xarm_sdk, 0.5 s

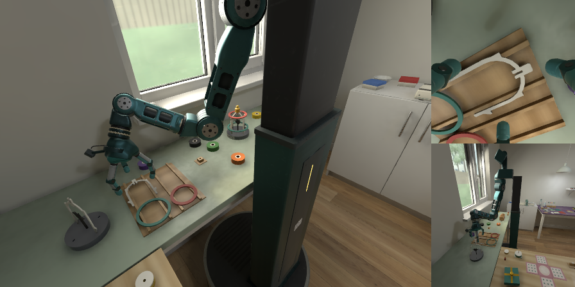R 244 365 55, 0 0 -100, 48 -88 0, 108, tips 0 -63 152, 54 31 152, -54 31 153. Base. Camera -331 447 481, 67 -52 -53, -65 -75 -8
arm.set_servo_cartesian([244.3, 365.2, 54.9, -179.8, -0.1, 28.5])
arm.set_gripper_position(622)
arm.move_thumb(0.0, -62.5, 152.3)
arm.move_index(54.2, 31.3, 152.4)
arm.move_middle(-53.8, 31.0, 152.8)
base.move(0.0, 0.0, 0.0)

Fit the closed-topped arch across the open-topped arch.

arm.set_servo_cartesian([244.0, 364.0, 51.5, -179.8, 0.2, 27.4])
arm.set_gripper_position(624)
arm.move_index(54.1, 31.0, 152.4)
arm.move_middle(-54.0, 31.3, 152.7)
